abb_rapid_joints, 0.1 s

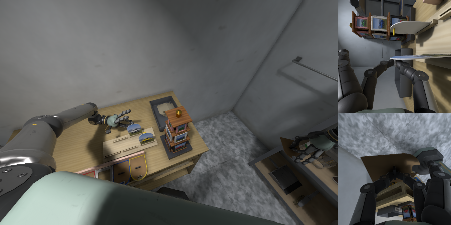R joints 90 55 -129 36 -67 45 -98, 516 -624 133, 2 25 -97, -100 9 1, 0, tips 0 -10 144, 23 78 145, 0 8 146, -23 86 142. L joints 51 54 -83 46 -69 83 -12, 493 336 130, 13 -98 -13, -2 13 -99, 0, tips 0 10 145, 23 -98 133, 0 -7 146, -23 -99 132. Torso joints 821. Base. Head 11 50. Camera 131 15 743, 63 13 -77, 19 -98 0
T_ROB_R: MoveAbsJ [89.8,54.6,-129.1,35.7,-67.0,45.2,-98.2], vmax, fine, tool0;
T_ROB_R: g_MoveTo 0.0;
T_ROB_R: Set_thumb [0.0,-9.7,144.3];
T_ROB_R: Set_index [23.0,77.8,145.2];
T_ROB_R: Set_middle [0.0,8.0,146.2];
T_ROB_R: Set_ring [-23.0,85.6,142.2];
T_ROB_L: MoveAbsJ [50.8,53.9,-82.7,46.2,-68.9,83.0,-12.3], vmax, fine, tool0;
T_ROB_L: g_MoveTo 0.0;
T_ROB_L: Set_thumb [0.0,9.9,144.5];
T_ROB_L: Set_index [23.0,-97.8,133.0];
T_ROB_L: Set_middle [0.0,-6.6,146.1];
T_ROB_L: Set_ring [-23.0,-98.7,132.1];
Set_torso [820.6];
Set_base [0.0,0.0,0.0];
Set_head [11.2,50.0];

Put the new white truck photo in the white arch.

T_ROB_R: MoveAbsJ [89.7,54.7,-129.0,35.7,-66.8,45.1,-98.2], vmax, fine, tool0;
T_ROB_R: g_MoveTo 0.1;
T_ROB_R: Set_thumb [0.0,4.3,137.3];
T_ROB_R: Set_index [23.0,76.9,145.1];
T_ROB_R: Set_middle [0.0,-15.0,133.2];
T_ROB_R: Set_ring [-23.0,87.8,140.9];
T_ROB_L: MoveAbsJ [49.3,56.1,-78.1,49.8,-69.1,80.1,-10.3], vmax, fine, tool0;
T_ROB_L: g_MoveTo 0.5;
T_ROB_L: Set_thumb [0.0,1.7,140.8];
T_ROB_L: Set_index [23.0,-91.9,138.0];
T_ROB_L: Set_middle [0.0,4.3,141.1];
T_ROB_L: Set_ring [-23.0,-92.8,137.0];
Set_torso [822.0];
Set_base [0.0,-0.1,0.0];
